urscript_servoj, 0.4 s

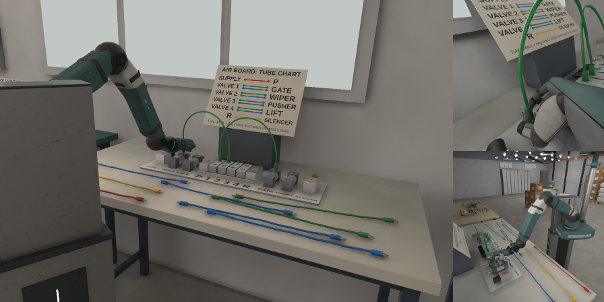R joints 69 53 100 -40 69, 347 -643 68, 76 -41 -51, -46 -89 3, 2, tips 18 35 105, 19 57 108, 7 45 63. Torso joints 648. Base. Camera -895 118 502, 74 -60 -29, -62 -78 4
servoj([1.2031, 0.9204, 1.7482, -0.6963, 1.2037])
rq_move(251)
set_thumb([0.018, 0.035, 0.105])
set_index([0.019, 0.057, 0.108])
set_middle([0.007, 0.045, 0.063])
set_torso([0.648])
set_base([0.000, 0.000, 0.0000])

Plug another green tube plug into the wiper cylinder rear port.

servoj([1.2005, 0.9252, 1.7083, -0.5760, 1.1550])
rq_move(255)
set_thumb([0.020, 0.051, 0.096])
set_index([0.023, 0.040, 0.097])
set_base([0.000, 0.000, 0.0002])
